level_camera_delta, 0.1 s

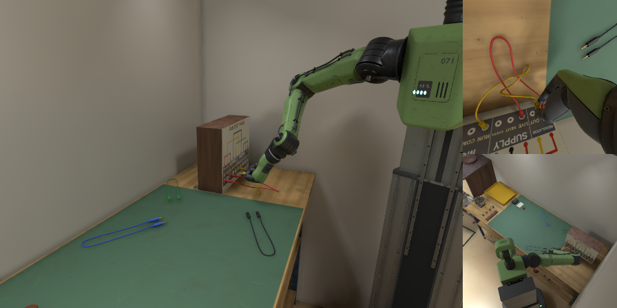R 67 392 1053, -62 29 73, -20 84 -51, 0, tips 11 37 124, 16 58 126, 7 44 66, -10 42 59. Base. Camera 478, 0 28 96, 100 -1 0

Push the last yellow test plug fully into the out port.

R488518510495502501500t502506498i501494498m500500499r500500500 B500500500
